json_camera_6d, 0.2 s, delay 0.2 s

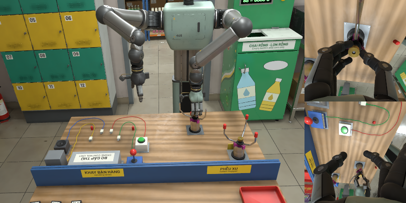R -66 -27 1423, 5 86 51, -20 -49 85, 38, tips 0 -29 145, 23 103 129, 0 27 146, -23 103 129. L 256 65 1574, 7 88 47, -2 -47 88, 25, tips 0 19 145, 23 -13 145, 0 -24 148, -23 -13 146. Base. Camera 996, -5 -86 -51
{"right": {"position": [-0.066, -0.027, 1.423], "rotation": [-0.978, 0.148, -0.146, -0.201, -0.488, 0.850], "gripper": 0.038, "thumb": [0.000, -0.029, 0.145], "index": [0.023, 0.103, 0.129], "middle": [0.000, 0.027, 0.146], "ring": [-0.023, 0.103, 0.129]}, "left": {"position": [0.256, 0.065, 1.574], "rotation": [-0.998, 0.068, 0.012, -0.021, -0.468, 0.884], "gripper": 0.025, "thumb": [0.000, 0.019, 0.145], "index": [0.023, -0.013, 0.145], "middle": [0.000, -0.024, 0.148], "ring": [-0.023, -0.013, 0.146]}, "base": [0.000, 0.000, 0.000]}

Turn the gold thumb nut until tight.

{"right": {"position": [-0.066, -0.027, 1.423], "rotation": [-0.978, 0.148, -0.147, -0.201, -0.486, 0.850], "gripper": 0.039, "thumb": [0.000, -0.029, 0.144], "index": [0.023, 0.103, 0.129], "middle": [0.000, 0.027, 0.146], "ring": [-0.023, 0.103, 0.129]}, "left": {"position": [0.254, 0.064, 1.570], "rotation": [-0.619, 0.437, -0.653, -0.778, -0.230, 0.584], "gripper": 0.042, "thumb": [0.000, 0.031, 0.145], "index": [0.023, -0.025, 0.146], "middle": [0.000, -0.029, 0.147], "ring": [-0.023, -0.025, 0.147]}, "base": [0.000, 0.000, 0.000]}
